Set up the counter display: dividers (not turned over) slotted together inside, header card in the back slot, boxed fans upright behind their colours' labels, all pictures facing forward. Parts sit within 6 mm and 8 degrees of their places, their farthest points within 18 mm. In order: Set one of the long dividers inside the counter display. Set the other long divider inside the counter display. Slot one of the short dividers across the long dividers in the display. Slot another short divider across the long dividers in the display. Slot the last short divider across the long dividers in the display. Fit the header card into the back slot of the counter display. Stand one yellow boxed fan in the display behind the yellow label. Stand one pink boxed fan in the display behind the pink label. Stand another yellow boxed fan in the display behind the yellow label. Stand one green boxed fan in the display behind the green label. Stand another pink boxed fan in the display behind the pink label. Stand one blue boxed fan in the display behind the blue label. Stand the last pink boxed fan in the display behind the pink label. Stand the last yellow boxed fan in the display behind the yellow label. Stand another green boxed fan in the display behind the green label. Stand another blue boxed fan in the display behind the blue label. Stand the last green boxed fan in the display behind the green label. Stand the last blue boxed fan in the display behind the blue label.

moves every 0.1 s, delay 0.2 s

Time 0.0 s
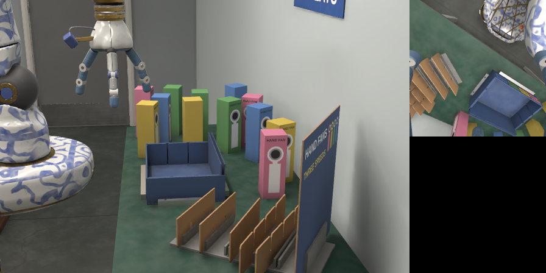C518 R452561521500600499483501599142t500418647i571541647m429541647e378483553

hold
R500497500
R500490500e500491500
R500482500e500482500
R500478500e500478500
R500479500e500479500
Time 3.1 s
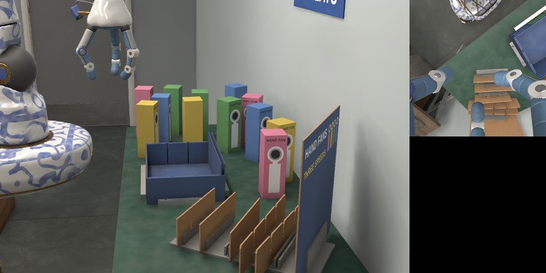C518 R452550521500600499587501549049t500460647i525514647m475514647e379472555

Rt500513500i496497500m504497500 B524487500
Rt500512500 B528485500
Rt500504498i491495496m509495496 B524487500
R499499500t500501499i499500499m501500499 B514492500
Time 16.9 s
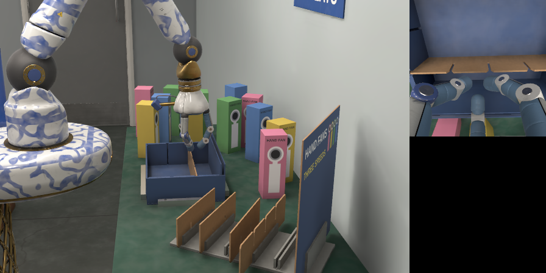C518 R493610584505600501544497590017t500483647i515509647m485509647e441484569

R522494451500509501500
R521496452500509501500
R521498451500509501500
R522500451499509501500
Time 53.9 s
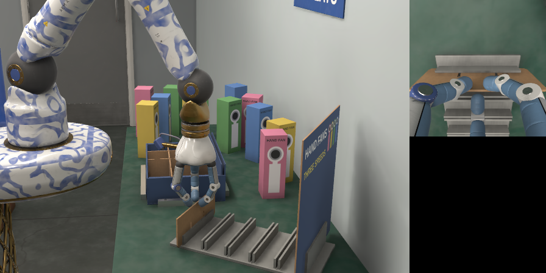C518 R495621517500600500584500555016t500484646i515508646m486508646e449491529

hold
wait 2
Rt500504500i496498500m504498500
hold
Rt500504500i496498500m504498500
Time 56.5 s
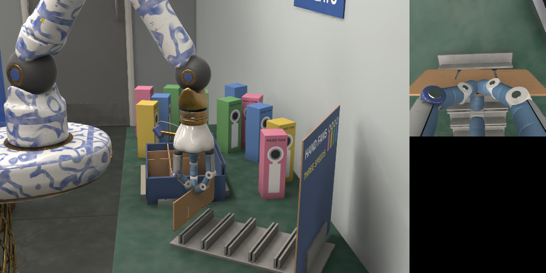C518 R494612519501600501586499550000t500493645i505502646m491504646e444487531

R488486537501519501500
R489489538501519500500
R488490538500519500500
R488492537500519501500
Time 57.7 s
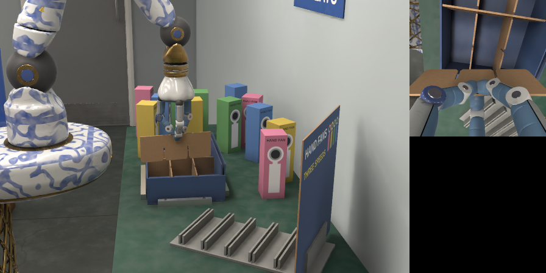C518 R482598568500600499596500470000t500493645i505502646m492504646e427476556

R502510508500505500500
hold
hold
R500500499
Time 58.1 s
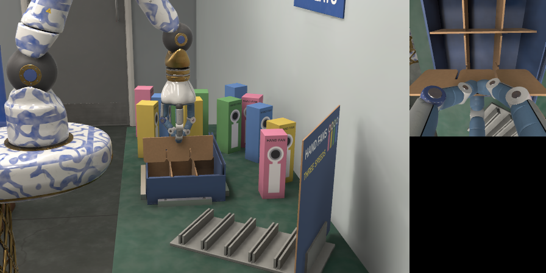C518 R483603574500600499591500459000t500493645i505502646m492504646e432478559

hold
hold
R504503500499500500500
R507506501498500501500
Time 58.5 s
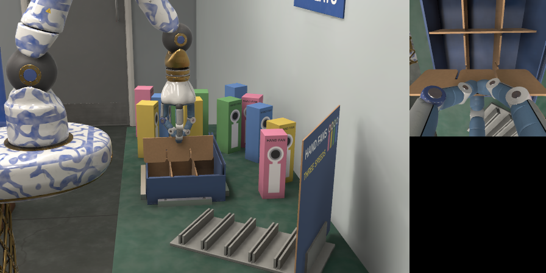C518 R483603574500600500591500459000t500493645i505502646m492504646e432478559

R507508501
R504508501
R502508500
R501510500
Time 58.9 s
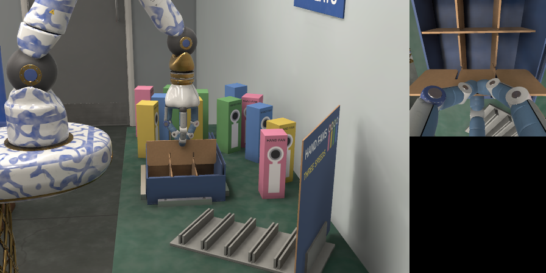C518 R485605574499600498591500459000t500493645i505502646m492504646e435480561

R500514500
R500517500
R500520500m529483476
R500521500
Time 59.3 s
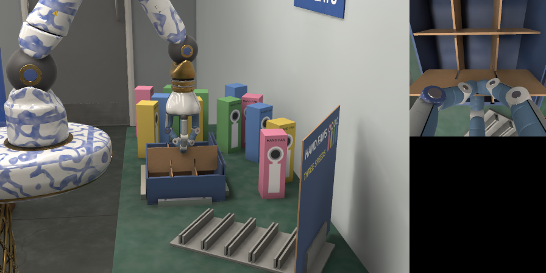C518 R486611575499600498591500459000t500493645i505502646m492504646e439482562

R500521500
R500520500
R500516500m530484476
R500511500
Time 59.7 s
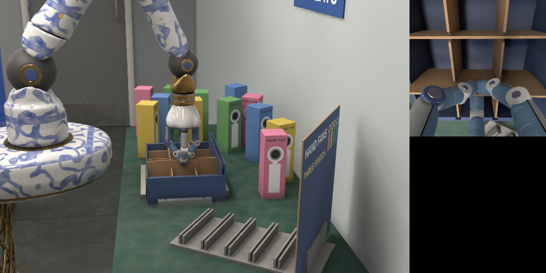C518 R486620575499600498591500459000t500493645i505502645m491504646e446486564

R500506499
hold
R500500500
hold
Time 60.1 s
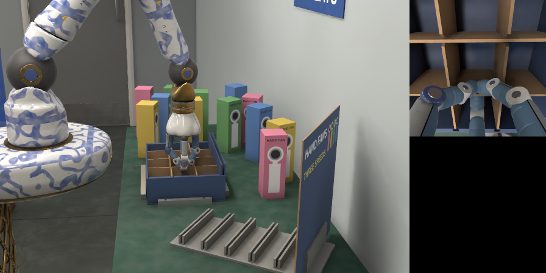C518 R486624575499600498591500459000t500493645i505502645m492504646e449489565

Rt500516490i479489483m523487483
Rt500506497i492496495m509495495
Rt500499500i501500500m499500500
Rt500499500i501500500m499500500
Rt500498500i501501500m499501500
Rt500498499i501501499m499501499
Rt500496500i503502500m498502500
Rm498502500
Rt500498500m498501500
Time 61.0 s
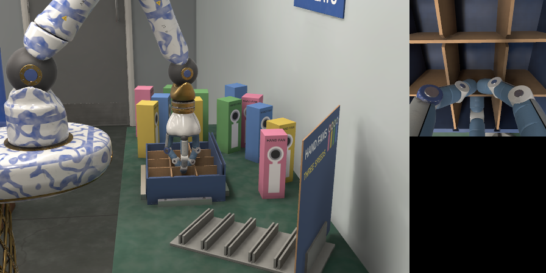C518 R486624575499600498591500459005t500490645i508503645m489506646e449489565

R500500500t500501500m500500499
Rm500499500
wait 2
Ri502501500
hold
R500498500t500498500i504503500m499501500
R500489500t500497501i506505501m499502500
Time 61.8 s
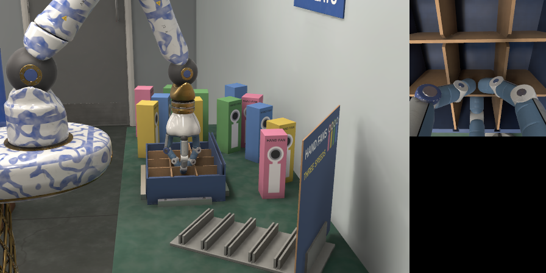C518 R486624575499600498591500459008t500489645i509504645m487506647e449489565

R501477499t500496501
R506466492500497499500i502502501
R512460484499495499500
R518462476499492499500t500499500
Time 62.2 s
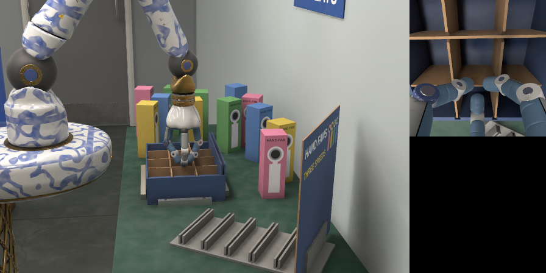C518 R486617574500600498592500460016t500485646i515508646m486508646e446486564

R523466470499490498500
R527469466498489497500
R528471465498489497500
R528473464498488498500
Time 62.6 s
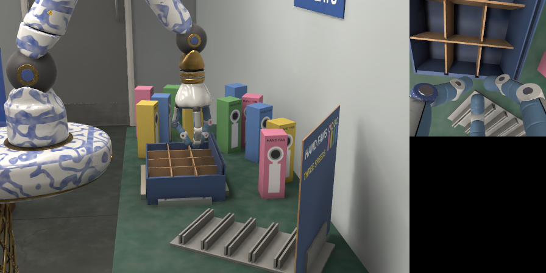C518 R495601563503600497596496472017t500484646i515508646m486508647e437480557

R528475463497488498500
R529476463497488497500
R529476463497488497500
R529476463497488497500
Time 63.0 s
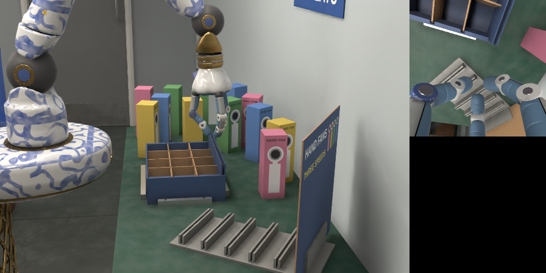C518 R507589547508600495599492490017t500484646i515508646m486508647e435479551

R529476463497488497500
R529477463497488497500
R530477462496488497500
R530478462496488497500
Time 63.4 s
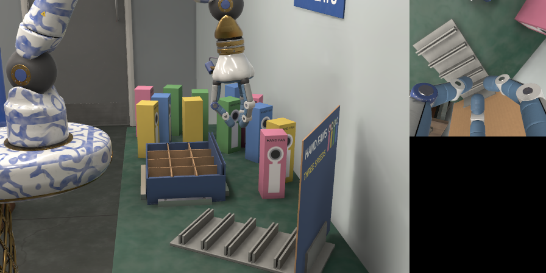C518 R520578530513599493599488509017t500484646i515508646m486508647e438481545

R530478462496488497500
R530478462496488497500
R530479462496488498500
R530480462496488498500
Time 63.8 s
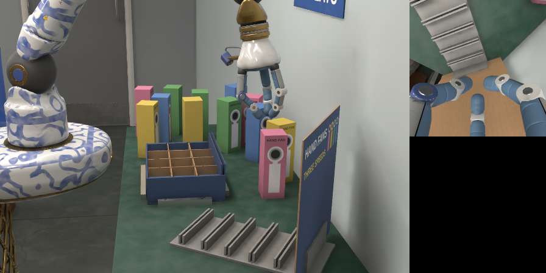C518 R533568514518598491595485527017t500484646i515508646m486508647e444485539

R531481462495488497500
R532484462495488497500
R531488464496489498500
R524501474497492498500
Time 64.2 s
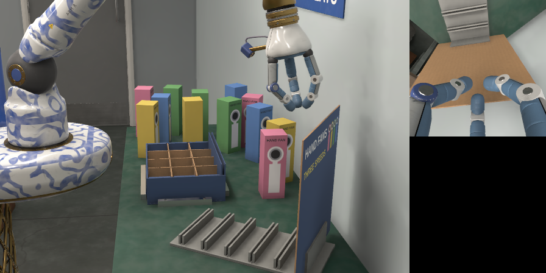C518 R546560497522597489588485545017t500484646i515508646m486508647e453494531

R515512484497495498500
R507510493
hold
R500501500500500500500
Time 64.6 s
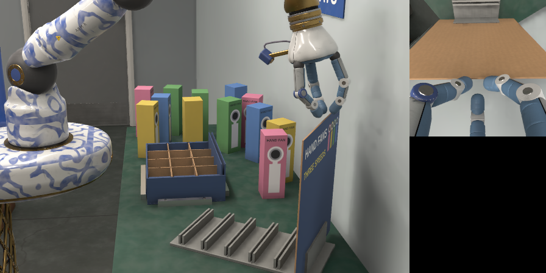C518 R555561486525596488582485555017t500484646i515508646m486508647e463508524

hold
hold
R497501500
R494503501500499500500
R495506501
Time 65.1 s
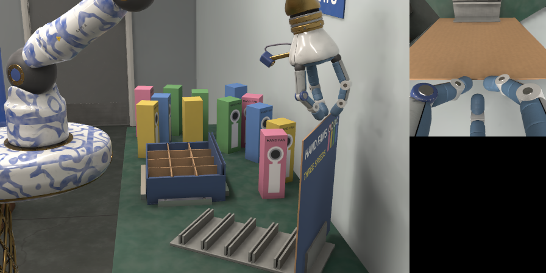C518 R555562486525596488582485555017t500484646i515508646m486508647e463508523

R498508500
R500510499
R500510499
R499508500
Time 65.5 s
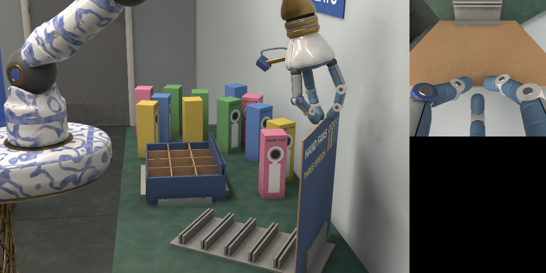C518 R553564487525596488582485556017t500484646i515508646m486508647e461506524

R500505500
hold
hold
hold
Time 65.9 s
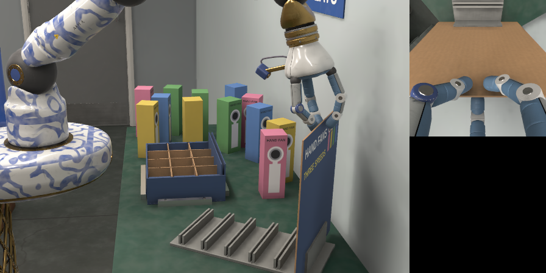C518 R553568486525596488582485555017t500484646i515508646m486508647e461506523

Rt500504500i496498500m504498500
hold
Rt500504500i496498500m504498500
Rt500504500i496497500m505497500
Rt500504500i496497500
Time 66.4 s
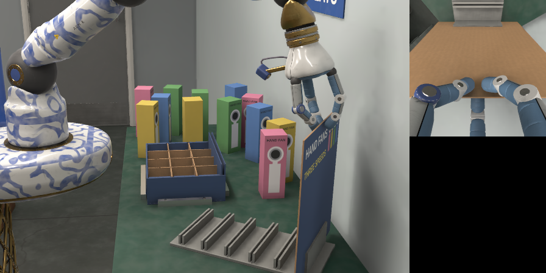C518 R553568486525596488582485555010t500487646i512507647m489506647e461506523

Rt500505500i495497500m500500499
Rt500506500i495497500m500500499
Rt500506499i494497499
Rt500508494i488494492m514491492
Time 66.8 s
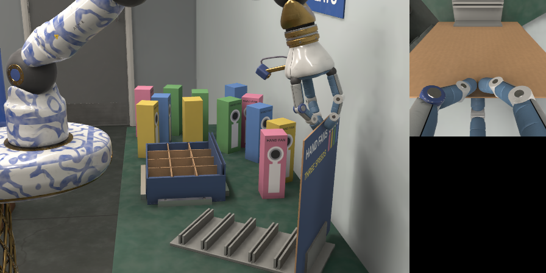C518 R553568486525596488582485555005t500491647i508504647m489506648e461506523

Rt500516488i479488482m525485483
Rt500522484i472484474m532481474
Rm531483475
hold
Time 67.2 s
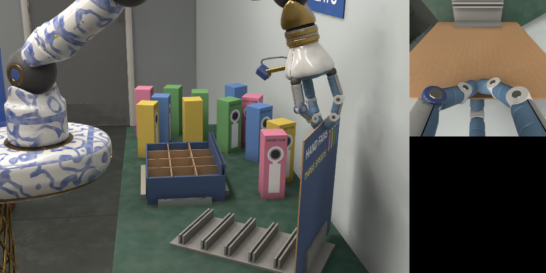C518 R553568486525596488582485555000t500493645i506502646m490505647e461506523

hold
hold
R500488500
R499476501500501500500
R496464505501503499500
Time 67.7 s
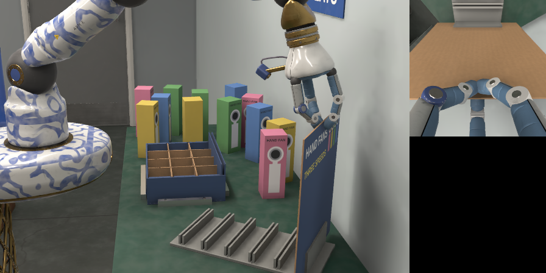C518 R553568486525596488582485555000t500494645i506502646m491505647e462506523

R491458511502506499500
R480464522503513499500i472486476
R473475532505520499500
R471483536506523499500
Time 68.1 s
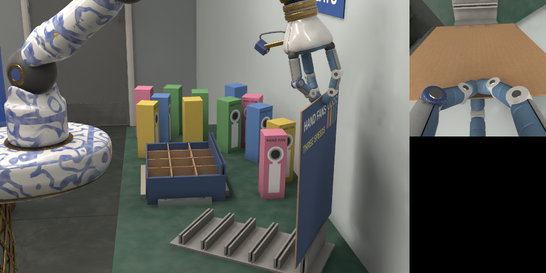C518 R551554489525596489584484551000t500494645i506501646m492505646e460503525

R474488535506523500500
R479490534506523501500
R481489533506523501500
R483490532506523501500
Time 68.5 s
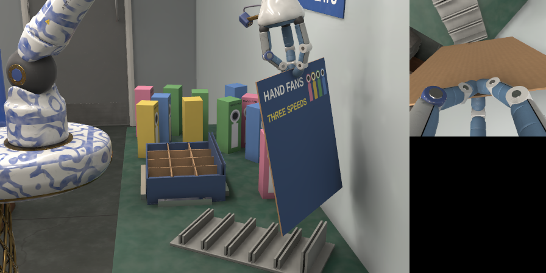C518 R540546503523597488596480521000t500494645i506501646m493505646e448489535

R484490532505523501500
R485491533505523501500
R486492532505523500500
R486493532505523500500
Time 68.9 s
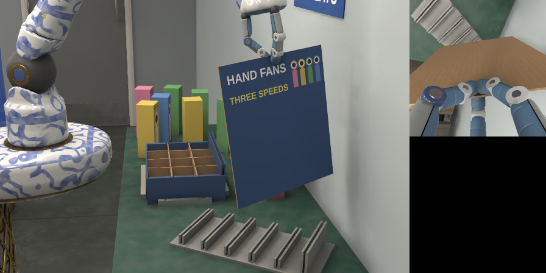C518 R532541518518598489597481485000t500494645i506501646m493505646e442483543

R486493532505523501500
R487493532504524501500
R487494532504524500500
R488494532504523500500
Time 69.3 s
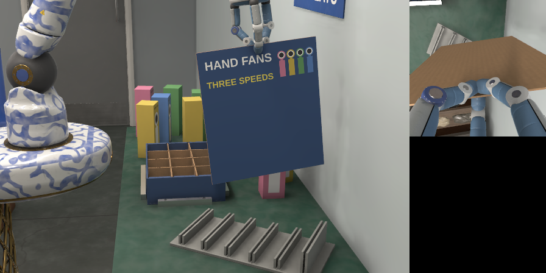C518 R526538532514599490586483452000t500494645i506501646m493505646e436480548

R487494532504523501500
R488494532503524501500
R488494533503524500500
R489494533503523500500
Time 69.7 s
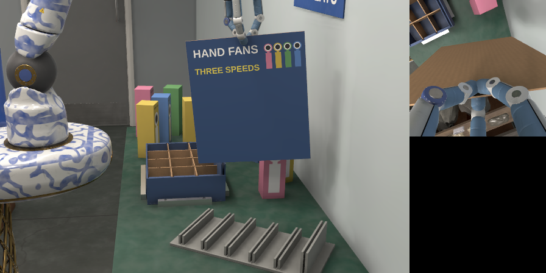C518 R521536546510599491564487424000t500494645i506501646m493505646e432478553

R489495534503523501500
R490496535503524501500
R491496535503524501500
R491496535503524500500
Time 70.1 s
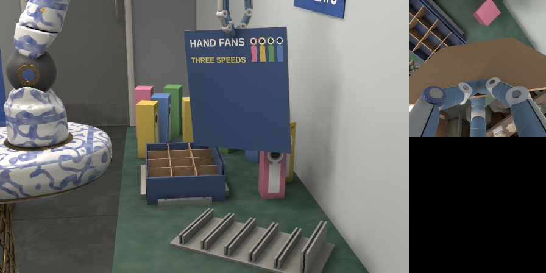C518 R515533561507599492534490406000t500494645i506501646m493505646e430477557

R492497536503524500500
R492498537502523501500
R493500538502523501500
R494504537502523501500
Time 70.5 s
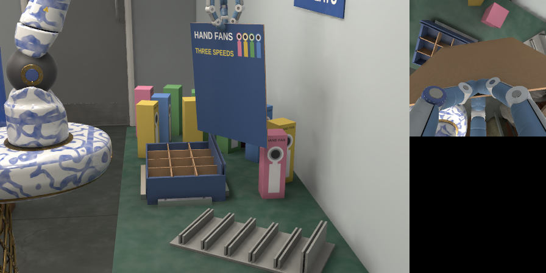C518 R511532576504600494498494400000t500494645i506501646m493505646e430477561

R494508534502521501500e506504508
R496514523501514500500
R499518510501507500500
R500512503
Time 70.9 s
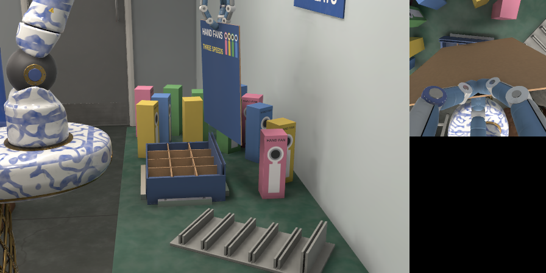C518 R508534592501600496466496406000t500494645i506501646m493505646e432479566

hold
hold
hold
R500501499500502500500
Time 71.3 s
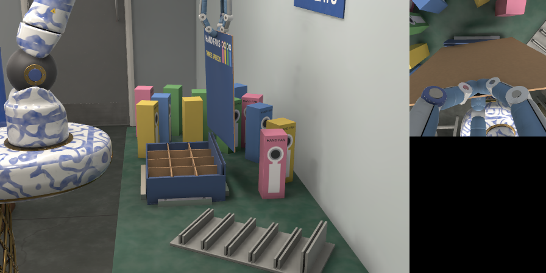C518 R508539595500600496460497408000t500494645i506501646m493505646e432479566

R500502499499505501500
R500502499499506502500
R500502500500505502500
R500502499500506502500
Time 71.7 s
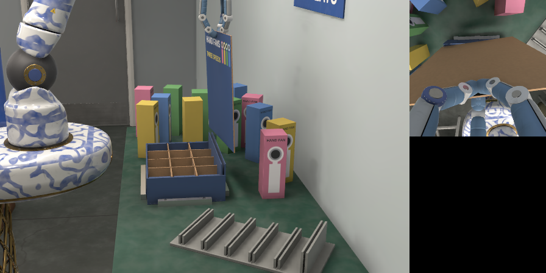C518 R508539595500600496457496410000t500494645i506501646m493505646e433479566

R500503499499507502500
R500503499499505501500
R500503500
R500503500
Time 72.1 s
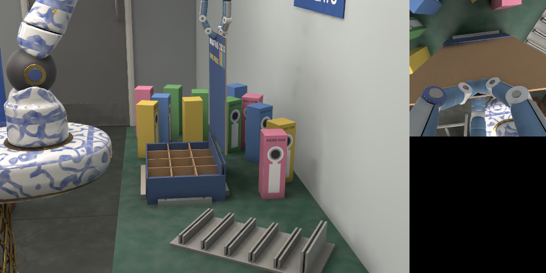C518 R508540595496600496449494414000t500494645i506501646m493505646e435480567

R500503500
hold
hold
hold
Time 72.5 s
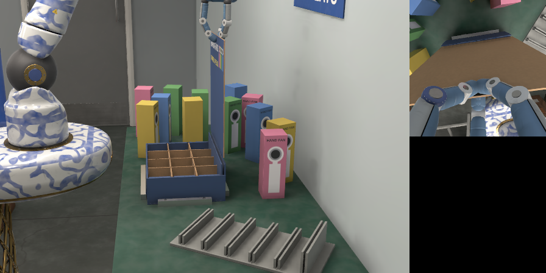C518 R508542595496600495447494415000t500494645i506501646m493505646e435481567

R500500501
R499501502
R499503501
R500504500
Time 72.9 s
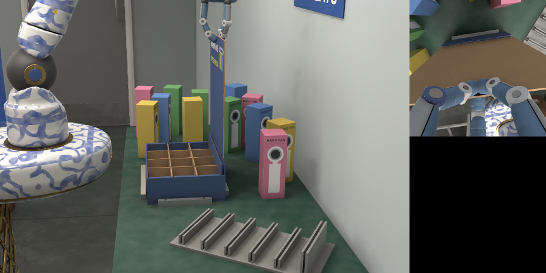C518 R508542595496600495447494415000t500494645i506501646m493505646e435481567

R500505500
R500506500
R500508500
R500510499
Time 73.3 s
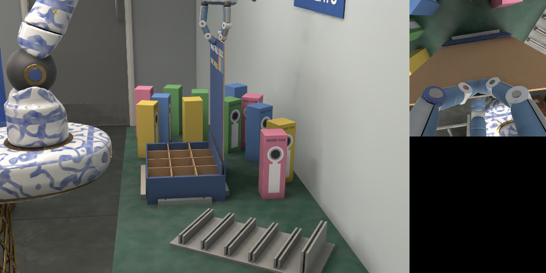C518 R508544595496600495447494415000t500494645i506501646m493505646e435481568

Rm528483477
R500505500
hold
hold
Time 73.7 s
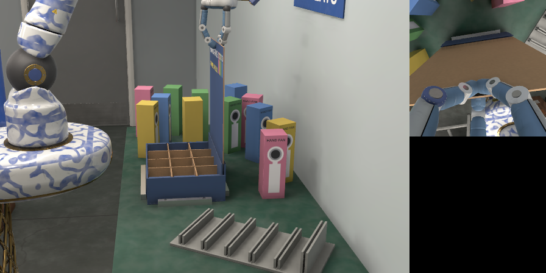C518 R508546595496600495447494415000t500494645i506501645m493505646e435480568

R500494500
R500484499
R500477499
R499478500
R500486500
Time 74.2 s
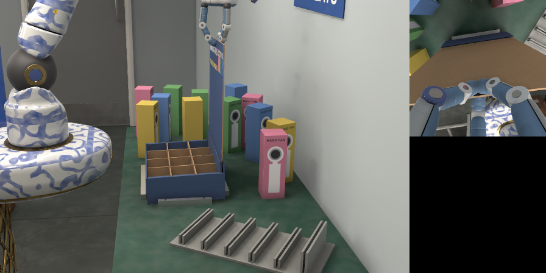C518 R508543595496600495447494415000t500494645i506501645m493505646e435481568

R500494500
hold
hold
hold
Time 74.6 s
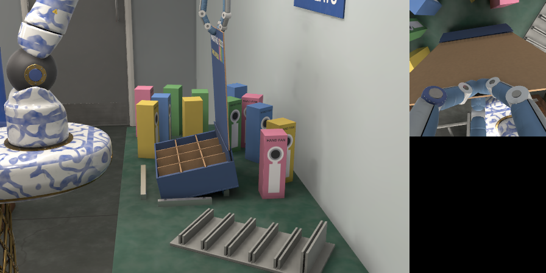C518 R508537595496600495447494415000t500494645i506501645m493505646e435481568

hold
hold
R500501500500500501500
R501503500500500502500
R501504500499499502500
